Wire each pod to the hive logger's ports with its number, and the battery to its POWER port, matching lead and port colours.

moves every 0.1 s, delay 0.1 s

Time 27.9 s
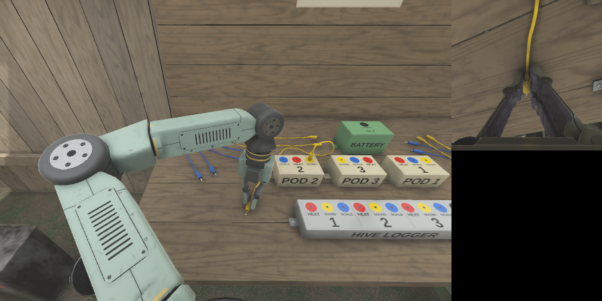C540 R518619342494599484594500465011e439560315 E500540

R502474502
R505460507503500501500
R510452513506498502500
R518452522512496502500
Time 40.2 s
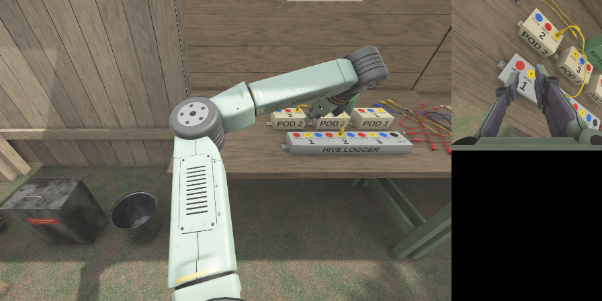C540 R569581399500580560576461552026e485554336 E500540

R482502502493496496500
hold
hold
R501500500500500500500
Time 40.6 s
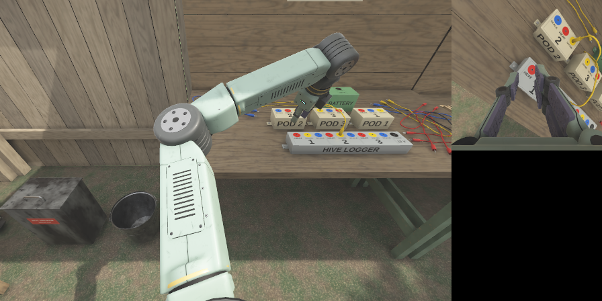C540 R561582400503587550570463561026e480556336 E500540

B501500500
B507500500
B518500500
B531500500
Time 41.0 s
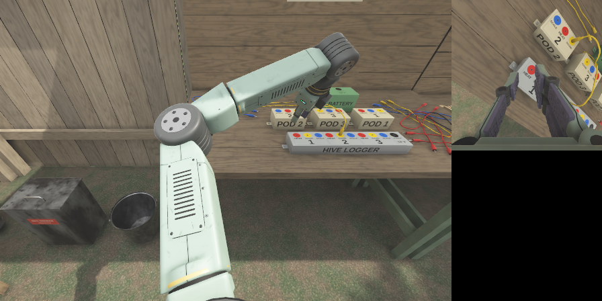C540 R561581400503587550570463561026e480557336 E500540

B542501500
B551501500
B558501500
R500501501 B563501500
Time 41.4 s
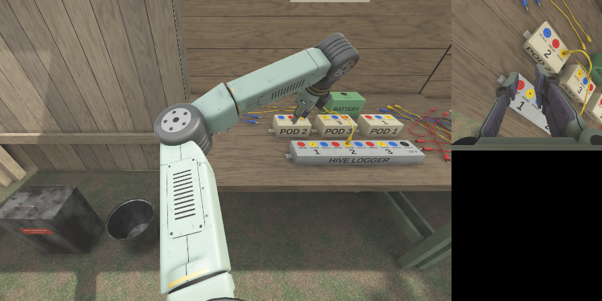C540 R561581400503587550570463561026e480556336 E500540

B566501500
B565501500
B559501500
B552501500
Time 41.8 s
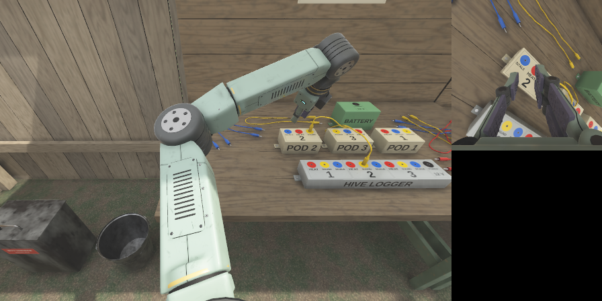C540 R561582400503587550570463561026e480556336 E500540

B544500500
B534500500
B523500500
B509500500
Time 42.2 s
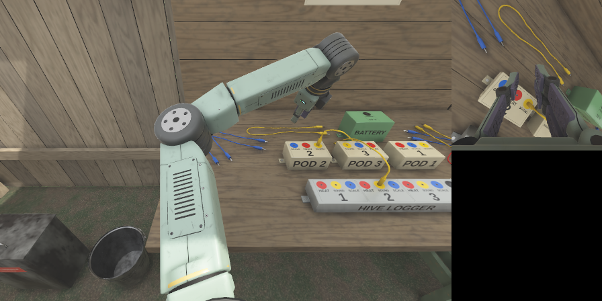C540 R561582400503587550570463561026e480556335 E500540

hold
hold
hold
hold
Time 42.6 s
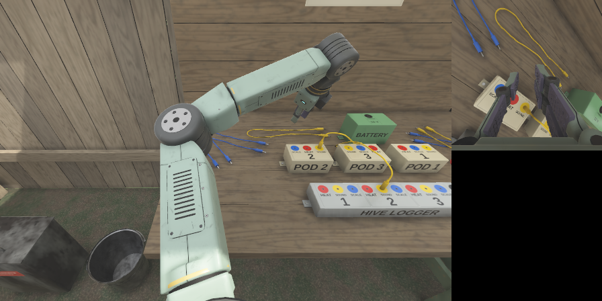C540 R561581400503587550570463561026e480557336 E500540

hold
hold
R487502502495497497500
R473504503489494494500
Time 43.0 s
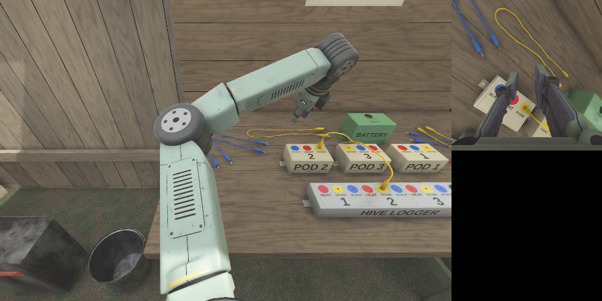C540 R560582400503587549570463561026e480556336 E500540

R463507505484492492500
R460509505482491492500
R462512504481490493500
R464514504480489493500e491506498
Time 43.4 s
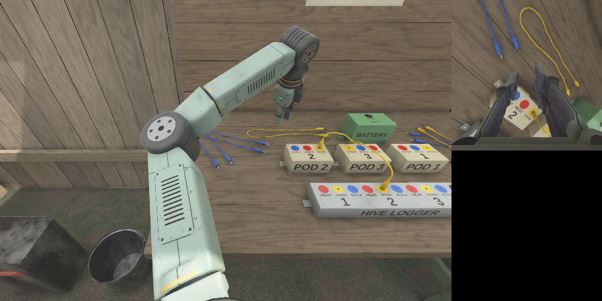C540 R545585401508596528557472577026e473560335 E500540

R468517504480489494500e496501499
R472519503481489495500e499499500
R479521502484490497500e501499500
R484523502487492498500e503503502
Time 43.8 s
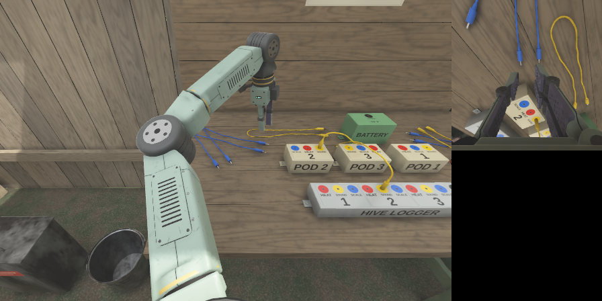C540 R532592403515599502542492590026e470562334 E500540

R491523502492496499500e501509502
R496521501
R498513500
R499505500
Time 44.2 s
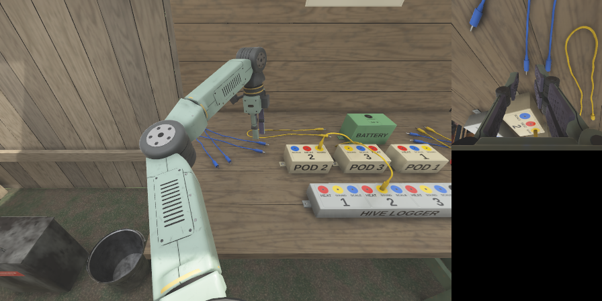C540 R528602403516598493537500593026e470565335 E500540

hold
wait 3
R500499499
hold
hold
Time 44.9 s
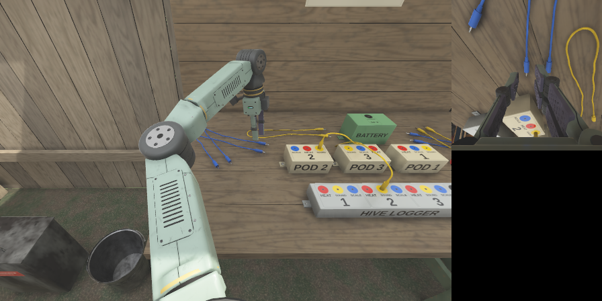C540 R528603403516599493537500593026e470566335 E500540

hold
R500517500
R500533500
R500536500
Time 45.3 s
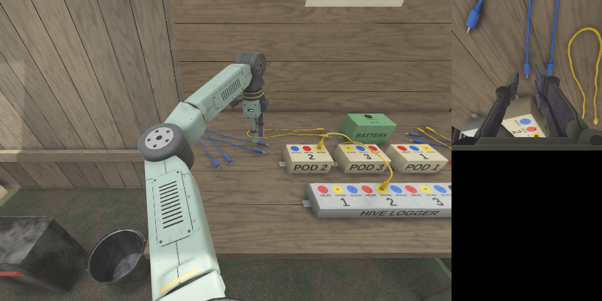C540 R528607403516599493537500593026e469567335 E500540

R500527500
R500519500
R500514500
R500507500
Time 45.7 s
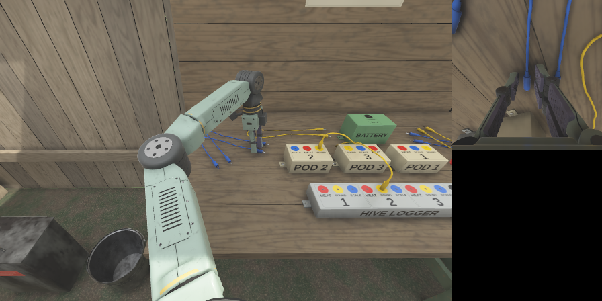C540 R528618403516598493537500593026e467574335 E500540

hold
hold
R500501500500500500474
hold
hold
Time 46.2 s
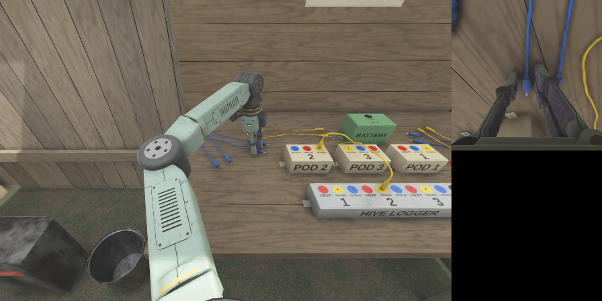C540 R528619403516599494537500593026e467574335 E500540

hold
hold
hold
hold
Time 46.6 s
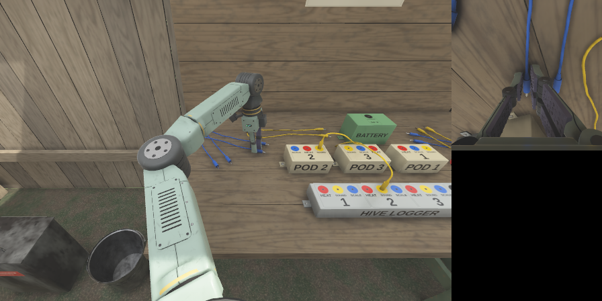C540 R528619403516599494537500593012e467574335 E500540

hold
hold
hold
R500488500
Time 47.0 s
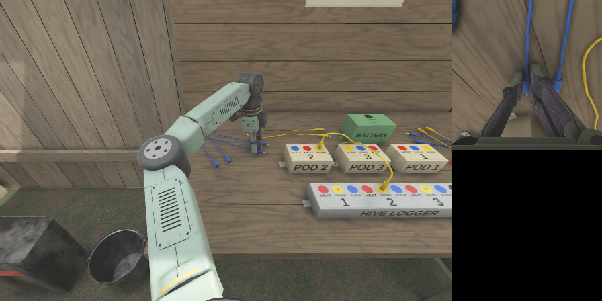C540 R528619403516599494537500593011e467574335 E500540

R500474500
R502457500501501500500
R504446499503502500500
R507441497510506500500
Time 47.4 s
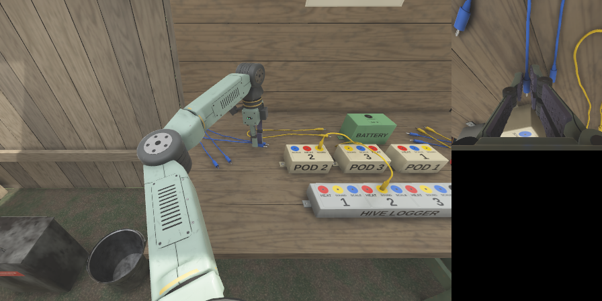C540 R528609403516599494538500593011e468569335 E500540

R509441495516511501500
R512445493520513502500e489476489
R515449492522514503500
R517456490522514504500
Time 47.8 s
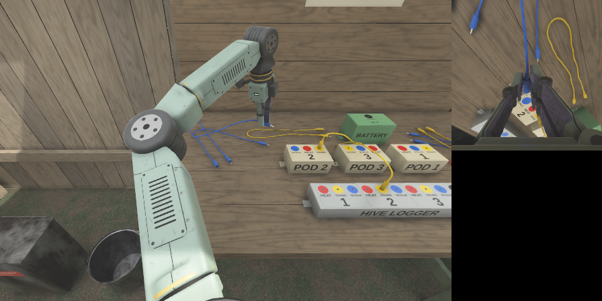C540 R532584401515598513550482585011e466556331 E500540

R518462488522514505500
R519470486522514507500
R519476484521513508500
R519482483521512509500
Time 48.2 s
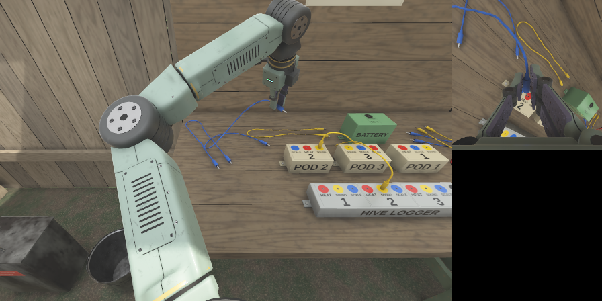C540 R540567396513590542568462562011e462547326 E500540

R519487481521512510500e496496496
R518492480521511511500e499503501
R517497480521510512500e500500500
R516502479521509514500e504502503
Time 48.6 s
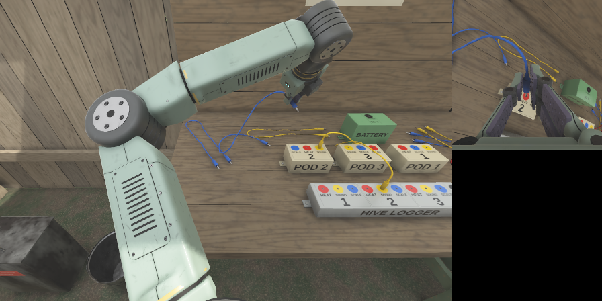C540 R548561388510574566583457535011e460544324 E500540

R516507479520508515500e506501504
R515513480520507515500e509495502
R513518482520506516500e513497505
R512523484520505517500e519503510
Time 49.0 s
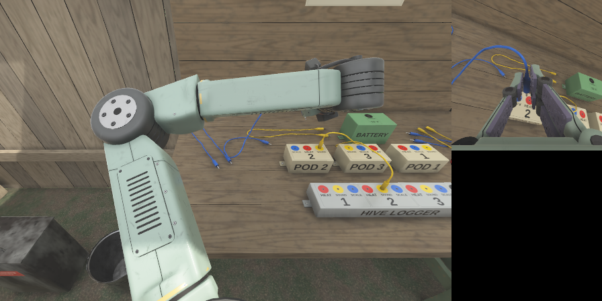C540 R555564379505552585594470513011e462544325 E500540

R511529488520503517500e524500511
R509535495518502516500
R507540502516501515500
R504539513510501509500
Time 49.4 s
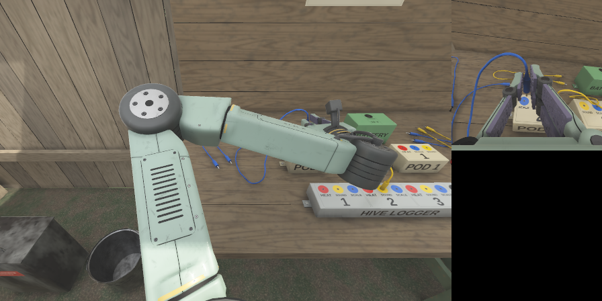C540 R560576374500526597600492502011e472544329 E500540

R502533522
R500523525
R500514523
R500506514
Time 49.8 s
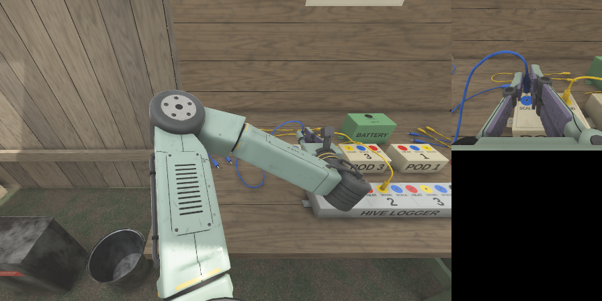C540 R561590382499517599600500501011e477549333 E500540

hold
hold
R500500500
R500501501
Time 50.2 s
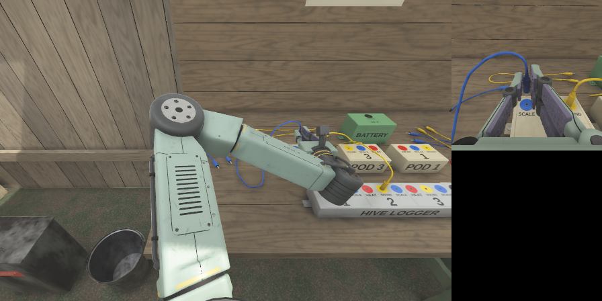C540 R561592385500517599600500500011e476550333 E500540

R500506501e503499500
R500512500e504504502
R500514500e504507503
R500513501
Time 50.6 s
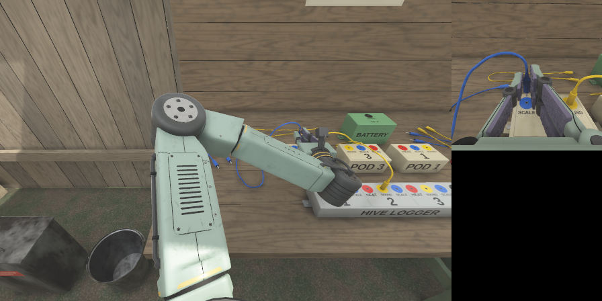C540 R561594386500517599600500500011e477550334 E500540

R501510500500500499500
R500508500
R500505500
hold
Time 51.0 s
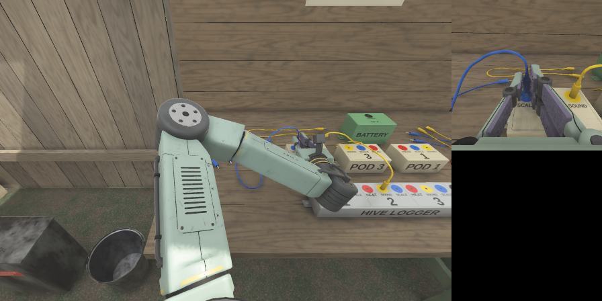C540 R561598386500517599600499501011e478553335 E500540

hold
R500506500498500500500
R500510500497500500500
R500514501496500501500
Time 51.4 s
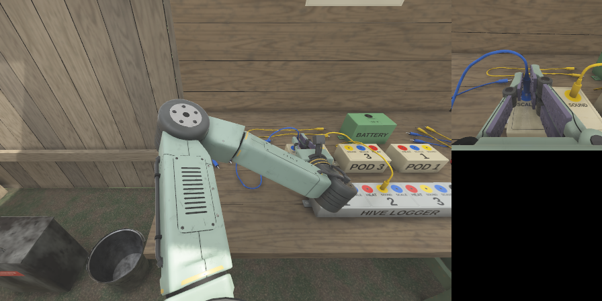C540 R561599386500517599600499501011e478554335 E500540

R500516501495500501500
R500515501
R500511500
R500506500499500501500
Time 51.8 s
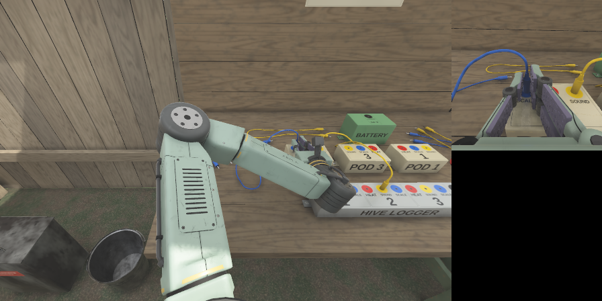C540 R561601386499519598600499501011e479556336 E500540

R500500500501500501500
R499498500501500500500
hold
hold
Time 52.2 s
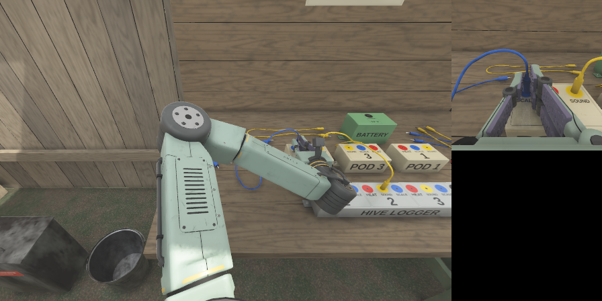C540 R561601385499517598600499501011e479555335 E500540

R500498500501500500515
hold
hold
hold
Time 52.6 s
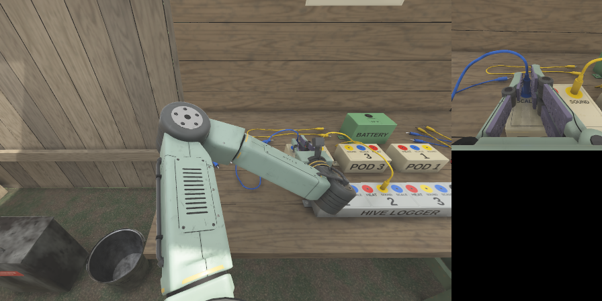C540 R561600386499517599600499501015e478555335 E500540

hold
hold
hold
hold
R500494488
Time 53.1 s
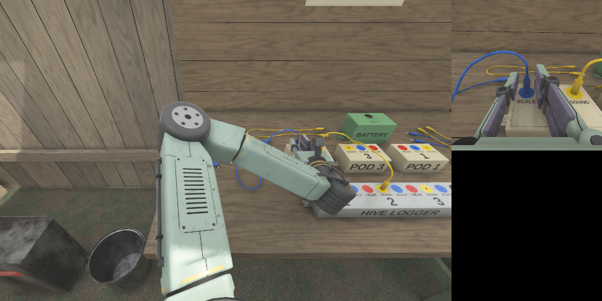C540 R561601386499517599600499501026e479555335 E500540

R499486477499500499500e499490497
R499473472496500495500e494484493
R499462475493499490500e485487492
R495459484489497484500e477495491
